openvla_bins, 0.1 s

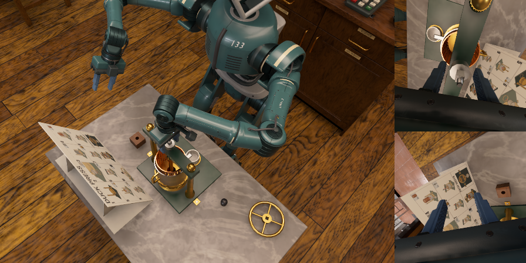R -358 -170 1138, -39 72 57, 73 -13 67, 50. L -94 42 1005, -4 50 86, -69 61 -39, 50. Base. Camera 1178, 4 -51 -86

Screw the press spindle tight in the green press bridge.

128 128 128 128 128 128 117 128 128 128 128 131 133 70 128 128 128
